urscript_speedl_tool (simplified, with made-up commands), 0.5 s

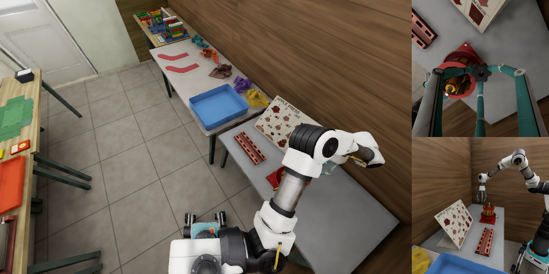R 637 824 299, 1 100 1, 77 0 -64, 33, tips 0 -22 199, 21 13 199, -19 12 199. Base. Camera 1046, -1 85 52, 100 1 0

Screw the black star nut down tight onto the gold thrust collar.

speedl(in_tool([-0.139, -0.081, -0.079, 0.01, 0.00, 0.06]), a=5)
rq_move(228)
set_thumb([0.000, 0.000, 0.000])
set_index([0.000, 0.000, 0.000])
set_middle([0.000, 0.000, 0.000])
set_base([0.000, 0.000, 0.000])
